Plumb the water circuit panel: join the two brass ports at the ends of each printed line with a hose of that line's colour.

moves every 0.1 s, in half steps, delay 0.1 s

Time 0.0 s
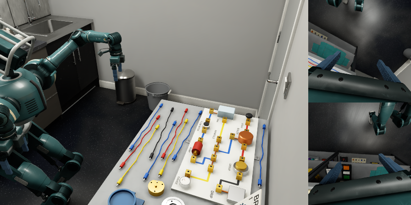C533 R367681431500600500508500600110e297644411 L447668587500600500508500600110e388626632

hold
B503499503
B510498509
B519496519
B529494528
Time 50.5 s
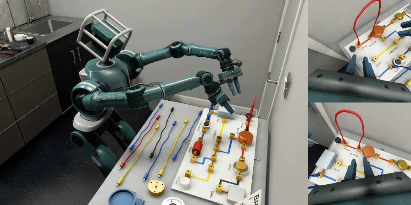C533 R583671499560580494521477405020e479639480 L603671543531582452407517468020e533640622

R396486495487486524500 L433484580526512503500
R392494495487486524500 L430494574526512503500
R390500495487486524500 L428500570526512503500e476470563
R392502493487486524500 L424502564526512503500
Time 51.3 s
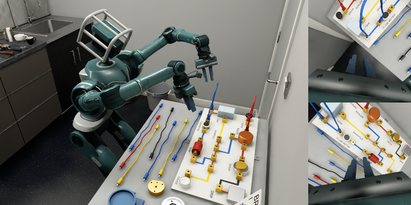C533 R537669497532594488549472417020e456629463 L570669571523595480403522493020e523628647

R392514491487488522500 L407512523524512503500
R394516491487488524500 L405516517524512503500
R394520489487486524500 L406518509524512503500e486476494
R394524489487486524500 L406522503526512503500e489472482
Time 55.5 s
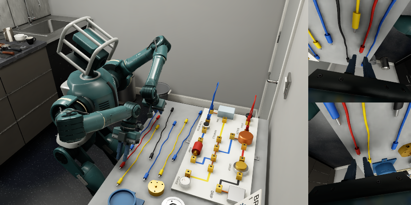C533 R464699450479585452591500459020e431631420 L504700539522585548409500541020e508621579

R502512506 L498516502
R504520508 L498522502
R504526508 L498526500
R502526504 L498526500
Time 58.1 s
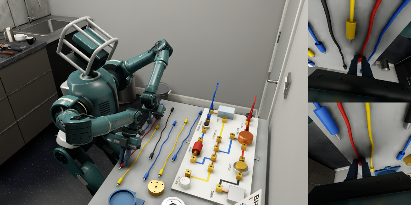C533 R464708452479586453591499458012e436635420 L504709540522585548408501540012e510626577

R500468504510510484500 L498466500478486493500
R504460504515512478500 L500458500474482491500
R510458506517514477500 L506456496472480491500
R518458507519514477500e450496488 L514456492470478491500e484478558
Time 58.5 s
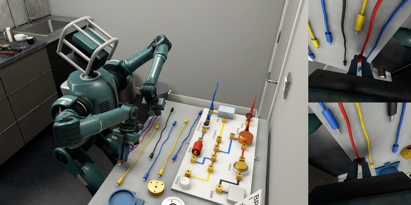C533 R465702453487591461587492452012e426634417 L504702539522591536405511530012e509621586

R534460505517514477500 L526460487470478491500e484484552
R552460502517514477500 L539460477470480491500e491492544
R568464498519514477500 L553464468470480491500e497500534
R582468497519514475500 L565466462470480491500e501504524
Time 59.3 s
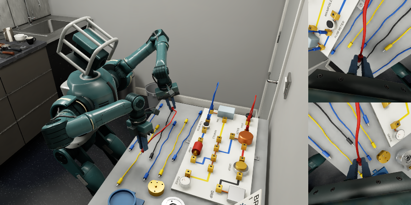C533 R491686453515598487569480431012e422633416 L524686528528596502404528491012e507620600

R604486499515512478500 L578486446472482491500e513514482
R606490499515512478500 L578490444474482491500e513516476
R608492501515512478500 L578494442474484491500e515518470
R606496501515512478500 L578496442474484491500e515520468
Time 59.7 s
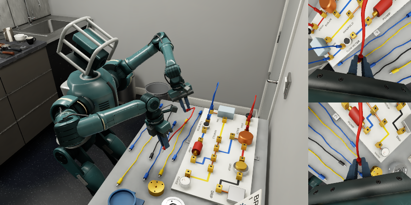C533 R517682452532595497558478421012e434634419 L544682515536592486410530470012e510624595

R606498503515512478500 L578498442474484491500e515522464
R606500501515512478500 L578500442476484493500e515524460
R606500501515512478500 L578500442476482493500
R606500501515512478500 L576500440474482491500
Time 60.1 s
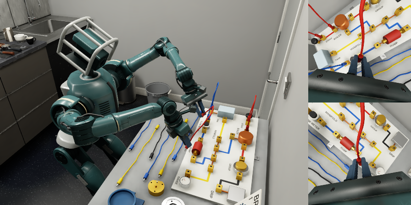C533 R536682453544590503549479415012e442637423 L559682504542587476415528456012e513627589

R606500503515512478500 L576502440472484491500
R606502503515512478500 L576504440472484491500
R606506501517514477500 L578506440472482491500
R604512499517514475500 L576510442472480491500
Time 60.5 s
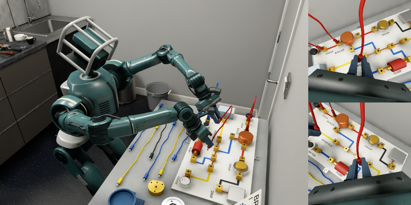C533 R559682453558581508538482409012e454642430 L576682492551579466424523440012e516635578

R600516499517514475500 L574514446470480489500
R596518499517514475500 L570518450470480489500
R582520497517514477500 L561522458470480491500
R566524494517512477500 L553524468472480491500
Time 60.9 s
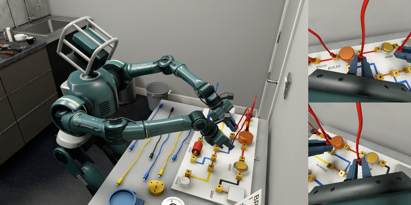C533 R581685452572568511525489404012e466652439 L592685481562567459435514425012e516645566

R548522494515512478500 L539522477476484491500
R530518495511510482500 L524518485480488493500
R516512499506506488500 L512512490486492496500
R508510498504504494500 L506508496492494498500
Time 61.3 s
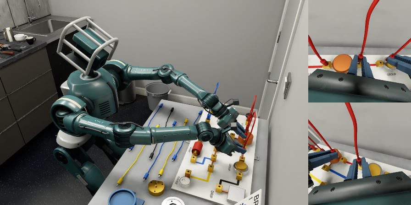C533 R591690451582556511516496401012e471660444 L601689475570555456445503416012e515653558

L500506498496496500500
hold
hold
hold
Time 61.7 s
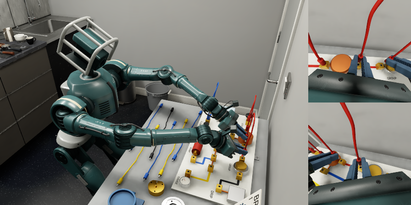C533 R592691451584553510514497401012e471661445 L602690475572553456448500415012e515654558

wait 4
R500504502 L500504500
R500506504 L500508498
R498510504 L498512498
R498512504502500498500 L496516498
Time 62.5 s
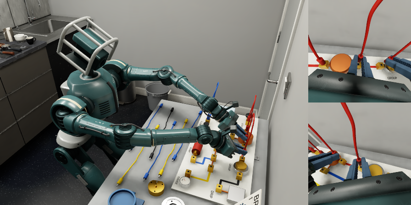C533 R592692452584553511514497401012e471662445 L602692475572553456448500415012e515654558

R498514504 L498516498
R500514504500500500500 L500516498498500500500
R500514500 L500514498
R500512500 L500514500
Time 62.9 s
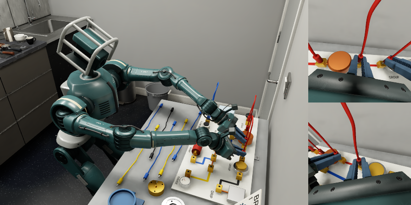C533 R592695452584553511514498401012e470663444 L601695474572553455448499415012e515655557

R500512500 L500514500
R500514500 L500516500
R500514500
R500510500
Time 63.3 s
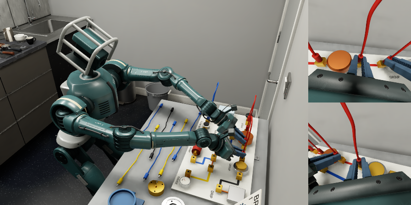C533 R592695452585551511514497401012e470664444 L601696474573552455448499415012e516656557

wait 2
R500514500500500504500 L500516500
R500518500500500506500 L500520500504500502500
R502526500500500508500 L500526500504500504500
R502532500500500508500 L502534500504500506500
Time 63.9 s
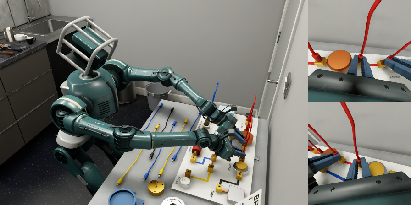C533 R592696452585552511514498401012e471664444 L601696474573552455448500415012e516657557

R502540498500498510500 L502540498506500506500
R502548498 L502548498506500508500
R502556498500500512500 L502556498506500510500
R502560496500500514500 L504562498508500510500
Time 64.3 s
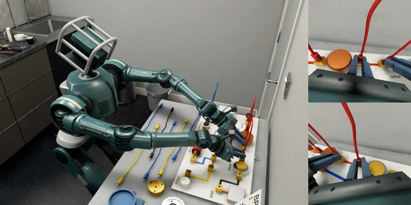C533 R592698452584553511514498401012e472666446 L601697474572552455448500415012e515658556

R502560496499500516500 L504558498
R504564496 L504560498
L504562498508500510500
hold
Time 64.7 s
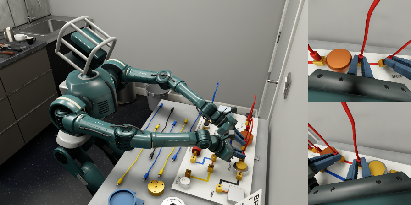C533 R592698452584553511514498401012e472667447 L601698474573552455448500415012e515660555

hold
R502560496 L504556498
R502554496500500514500 L504550498506500510500
R502542498500500510500 L502540500504500508500
R502530498500500508500 L502528500504500504500
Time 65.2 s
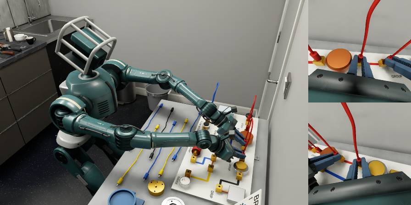C533 R592698452584553511514498401012e472666447 L601698474572553455448500415012e515660555

R500516500500500504500 L500514500502500504500e502488502
R500506500500500502500 L500504500500500502500e500484504
R500498500500500500500 L500498500
R500494500 L500492500498500500500
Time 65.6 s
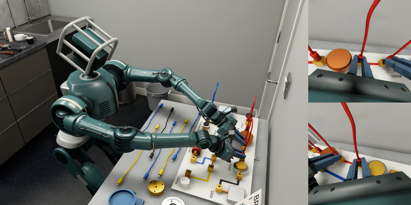C533 R592698452584553511514498401012e471665444 L601698474572553455447500415012e515656557

R498494500500500498500
hold
hold
R498498500500500500500 L498498500500500500500
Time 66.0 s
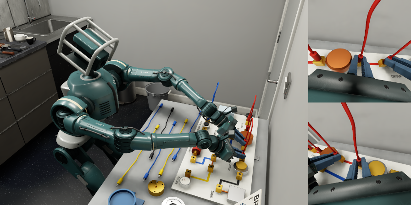C533 R592698452584552511514498401012e470665443 L601698474572553455447499415012e515656557

hold
hold
hold
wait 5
R498496502500500500512 L500496500500500498510
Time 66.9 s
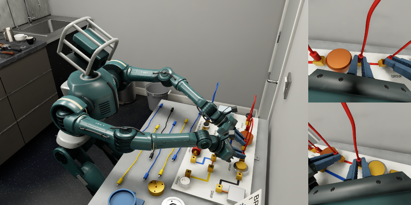C533 R592698452584553511514498401012e470665444 L601698474572553455447499415012e515656557

R500494502 L500494500498500498508
L500498502
R500504500500500500500
R494504500498498502500 L496502502504502502500
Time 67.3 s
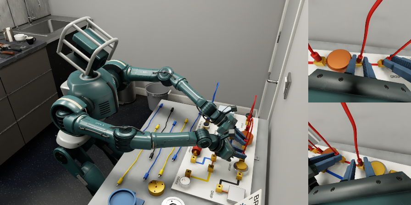C533 R592697452584552511514498401024e471664444 L601697474573552455447499415020e515656557

R488498498496498504500 L490498506508504502500
R478488497494494508500 L482488511512508504500
R470482499490492514500 L473482517518512507500
R460476503485490520500 L467474525524514507500
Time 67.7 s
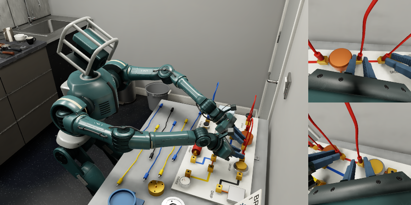C533 R589695452582557511517495402024e469662442 L598696476569557455444504417020e516653559

R454470507483488521500 L461470529526518509500
R448470510483486523500 L457468533528520509500
R441470516481484525500 L453468537530518509500
R433472520481486523500 L445470542530518509500
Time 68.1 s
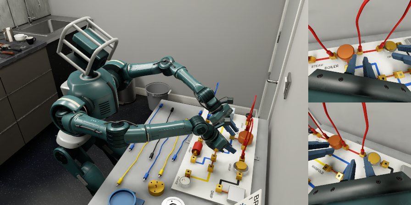C533 R577688454568572510530485406024e465652438 L588688484559571461432517429020e517643569

R425474522483488521500 L436472548528518509500
R413480523485488522500 L430478556526516509500
R405484527485488522500 L424482564526516509500
R401490527485488520500 L420488568524514509500
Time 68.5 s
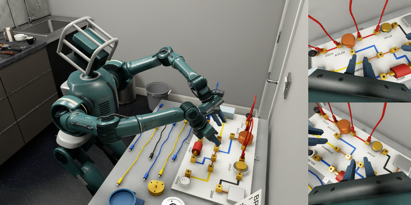C533 R559683459556583506540480411024e457642432 L573683495549581469422525443020e515633581

R399494527485490520500 L418494567522514509500e484460560
R399500527487490520500 L418500567522514507500
R401502529487490520500e460468485 L420500568522512507500
R401502529487490518500e462470489 L420502570522512509500
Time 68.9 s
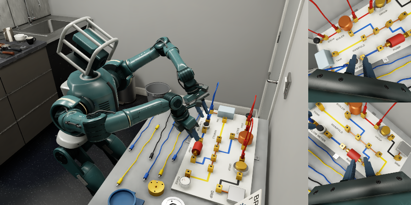C533 R540682464545589502549477416024e450637428 L558682508543587476416529454020e512627591

R401502527487490518500e464474489 L420502570522512509500
R399502527487490520500e468478491 L420502570522512507500
R399502527487490520500e470478493 L422502570522512507500
R401504527487490518500e474480497 L422504572522512507500
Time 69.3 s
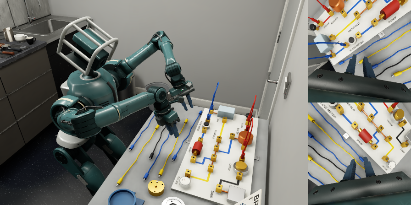C533 R519682470534594495558476422024e442631426 L540682523537592487411531467020e508622602

R401504527487490518500e476480499 L422506572522514509500
R401506527487490520500e480482501 L424506572524514509500
R403508525487490520500e486480506 L426508574524514509500
R403510523485490522500 L426510574524514509500
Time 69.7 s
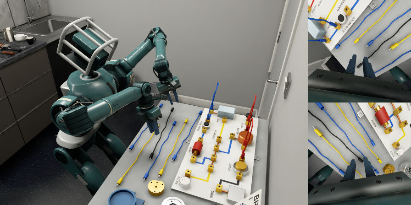C533 R495684476520597487568476430024e435626425 L521683540530595500406530485020e502620614

R405512523485488522500 L428514574526514509500
R417516519483486523500 L440518570528516509500
R430518512483486525500 L454520567530516509500e490498514
R450520506483488525500 L472522559530518509500e494498504
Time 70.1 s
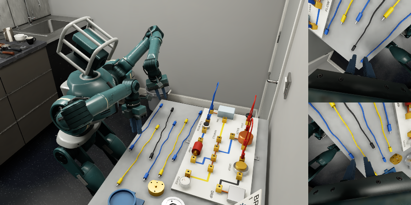C533 R476687480506597476577480440024e436623428 L508687556525595516403525502020e499619620

R466524499483486525500 L486524550532518511500
R480526493481486525500 L501528542532518511500
R490528492481486525500 L509530534532518511500
R496530492481486525500e543504533 L511532528530520509500
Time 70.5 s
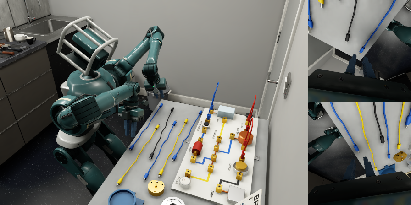C533 R471692479491592462586488451024e444623434 L507692565521591535403515521020e502621618

R498530492481486523500 L509532522530520509500
R498526494483488521500 L505528516528516509500
R500524496487490518500 L506524508522514507500
R500518498492492514500 L502518504516510505500
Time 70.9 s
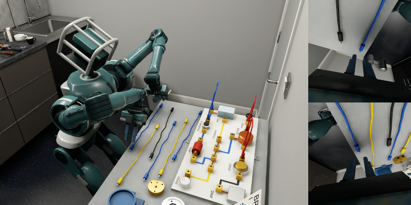C533 R471698478481585450591497460024e453625441 L509699569521584549406503535020e506622610

R500512500494494508500 L500512502510506502500
R500506500496498504500 L500506500506504500500
L500502500502502500500
hold
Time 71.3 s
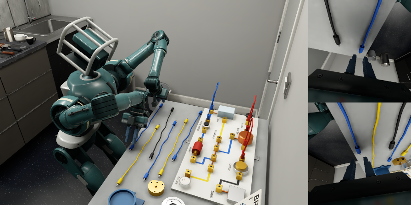C533 R471700478478582447592500462024e455626443 L509700569522582553408500538020e507623607

hold
hold
R502506502 L500504498500500500504
R504512506 L498510496
R506520508 L498518496
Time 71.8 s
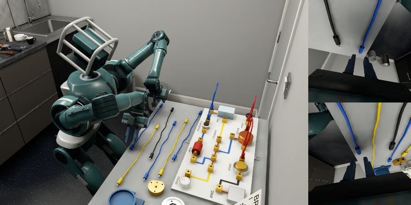C533 R471701478478582447592500462024e456626443 L508701569522582553408500538024e508623606

R508524508500498500500 L498522496500498502500
R506524506 L498524498e506504488
R502522504 L500522498
R500518502 L500518498
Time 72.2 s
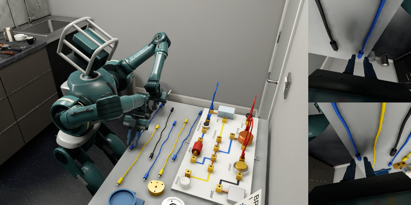C533 R472706480479582447593500463024e459628445 L508706568521582553407499537024e509624604

R500516500 L500516500
R500512500 L500512502
R500508500 L500508500
hold
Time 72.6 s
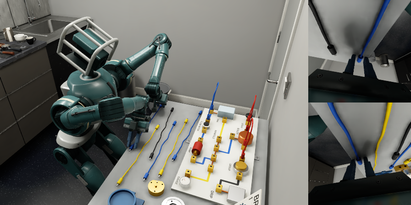C533 R472709480479582447593500463024e461630445 L508709568521582553407500537024e510626602

hold
R500502500500500500476 L500504500498500500476
hold
hold
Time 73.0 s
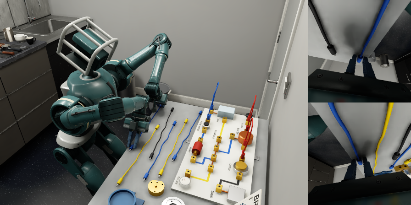C533 R472709480479582447593500463016e461630445 L508709568521582553407500537016e510626602

hold
hold
hold
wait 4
R502500500502502498500 L504500498498500500500
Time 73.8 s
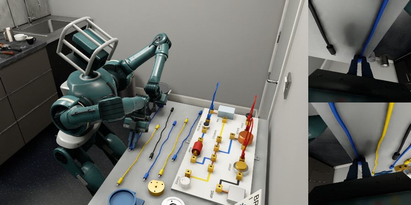C533 R472709480479582447593500463012e461630445 L508709568521582553407500537012e510626602

R502496500504502496500 L504496498496498498500
R500486500506504492500 L502486498490494496500
R500476500510506488500 L498476500484488494500
R500468500514508486500 L498468498480482491500
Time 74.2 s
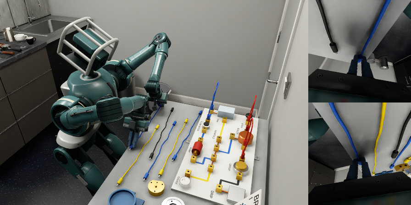C533 R472706480482586451592496460012e457629442 L508706568521585548406505533012e509625607

R500462502517510483500 L500462494476480489500
R504458500519512481500e447476464 L500458488474478487500
R510458500519512481500 L503458482474478487500
R520460499519512481500 L511460468474478487500
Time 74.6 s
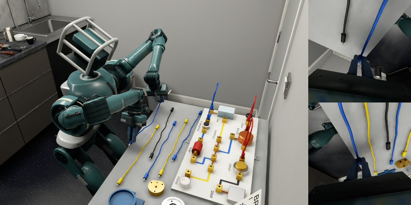C533 R473698480490592463588491453012e449625436 L508698566522590537403517517012e505623615

R532464495519512479500 L521464453472478487500
R544466493519512479500 L528466437472478487500
R556468492519512479500 L534468423472478487500e497480468
R562472492519510481500 L541472415474478487500
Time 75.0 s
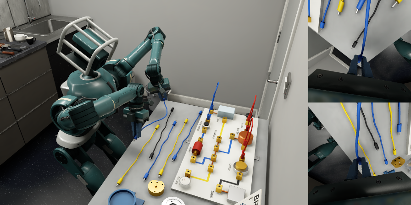C533 R482689479503598479580485442012e439625428 L514689553527594520404529494012e502619614

R568474490517510481500 L545474411474478487500
R570478490517510481500 L547478409474480487500
R572482492517510481500 L551482410474480487500
R576484494519510481500e504510496 L555484410474480487500
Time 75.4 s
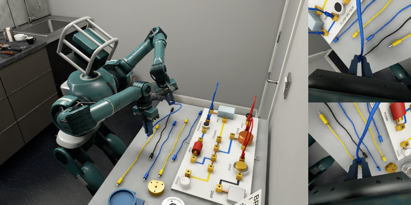C533 R495685477514598489574482435012e438628426 L523685536532594509409534475012e504617605

R580486495517510481500e508508498 L557488410474480487500
R582490495517510481500e512514498 L561492414472482487500
R584494495519512479500e516518499 L567494418472480487500
R586496497519512479500 L572496426472480487500
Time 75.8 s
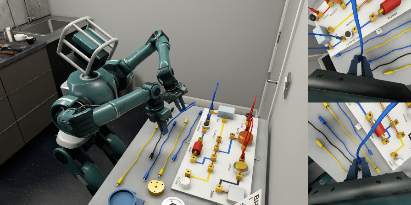C533 R515682475530596502564481426012e441631425 L538682515541591496419535453012e507619590

R590496497519512479500 L576498430472478487500e510514452
R592498497519510479500 L580500438472478487500e509518456
R590498497519510479500 L584502447472478485500e511522462
R588500497519512479500 L587502455472478485500e513526468
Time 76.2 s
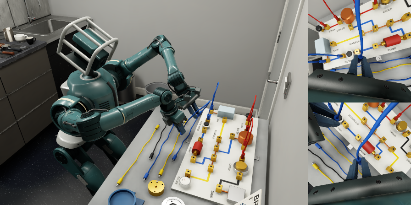C533 R532682474542590510557483419012e445635426 L553682502550586487430531436012e508621583

R588502497519512479500 L587504465472478487500e513526472
R584506497519512479500 L587506475472478487500
R578510496519512479500 L585510481472478485500
R574514494519512479500 L584516487472478485500
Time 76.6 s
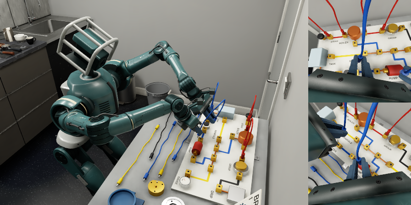C533 R551683473557580518547486413012e452641428 L571682495561577479445522420012e511627576

R568518492519512479500 L578520492472478485500
R558520492519512479500 L568522498474478487500
R546522493519512479500 L558522502474478487500
R534522493517510483500 L544520503478482489500e512530496
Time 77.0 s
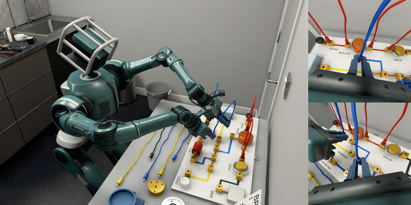C533 R565687471570568522537492407012e456648429 L587687493572566476461509408012e514634572

R522518493512508486500 L530516503482486491500e512528500
R512512494508506490500 L516512503486488494500e508520500
R504508498506504494500 L508508502492492496500
R500504500 L502504500496496498500
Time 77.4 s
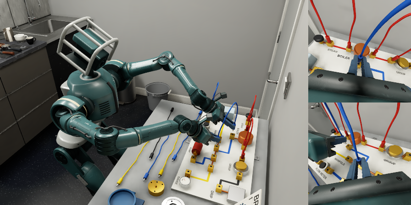C533 R569691470578558524531498405012e457654428 L593690494578558476471500404012e516640572

R500502500500500498500
hold
hold
hold
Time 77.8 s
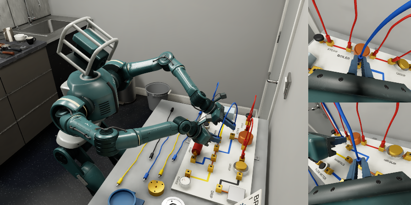C533 R569691470578558524531498405012e456654428 L593690494578557476472499404012e516640572

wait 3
R500502502502500500500 L500502500
R500506502 L500506498
R500510502502500498500 L498512496
R500514504502500498500 L498516496
R500516502 L498516496
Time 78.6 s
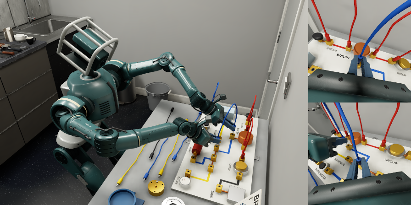C533 R569692471579557525531499405012e456655428 L593692493578557477472499404012e517641571

R502514502502500500500 L500514498
R502514500e502500502 L500514498
R500512500 L500514500
R500510500 L500514500
